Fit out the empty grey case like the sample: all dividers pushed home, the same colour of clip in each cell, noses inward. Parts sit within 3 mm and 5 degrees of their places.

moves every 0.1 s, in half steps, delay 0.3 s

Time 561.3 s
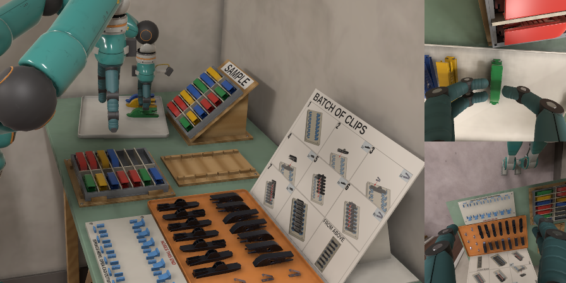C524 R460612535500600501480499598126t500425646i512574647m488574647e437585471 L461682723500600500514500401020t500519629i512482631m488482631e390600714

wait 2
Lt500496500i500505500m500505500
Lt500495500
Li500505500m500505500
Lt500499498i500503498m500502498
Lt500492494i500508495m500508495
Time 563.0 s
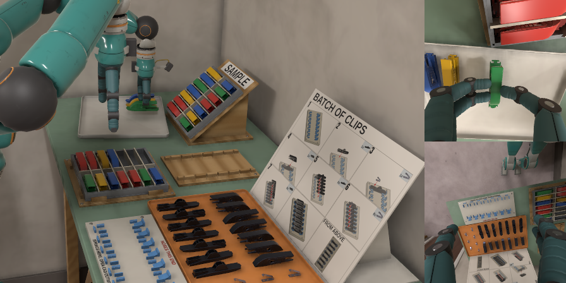C524 R460612535500600501480499598126t500425646i512574647m488574647e437585471 L460676721500600499516499401013t500516630i512486630m488486630e388598714

L490498389500436500500t500486491i500512494m500511495e511480491
L491498384500434500500
L489498386499434502500t500485490m500512494
L489500386497434500500
L491498387498434499500t500484489i500513493m500513494
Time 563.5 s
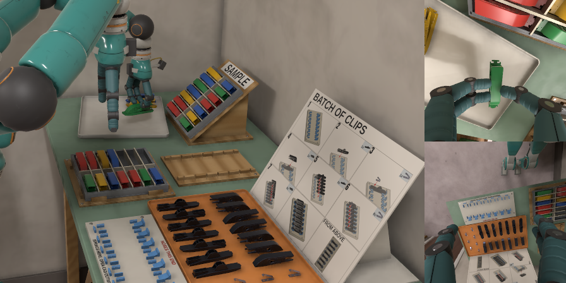C524 R460612535500600501480499598126t500425646i512574647m488574647e437585471 L459671697500600500559500420013t500516630i512486631m488486630e388594713

L491498387500434500500
L491498387499434502500t500483488m500513493e556478461
L492498386499434502500
L491498387500434500500t500482487i500514492m500514492
L490502394500436500500
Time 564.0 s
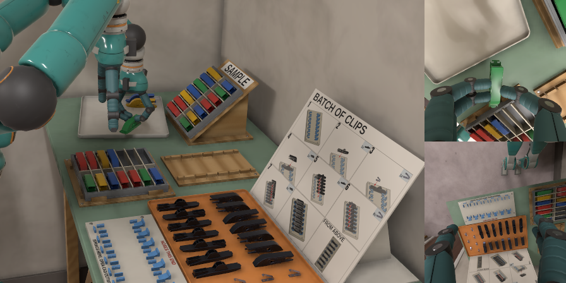C524 R460612535500600501480499598126t500425646i512574647m488574647e437585471 L456671666501600500595499468013t500516630i512486631m488486631e398591708

L492508417498450499500
L495514441498464499500
L498516469499480502500
L499516489
hold
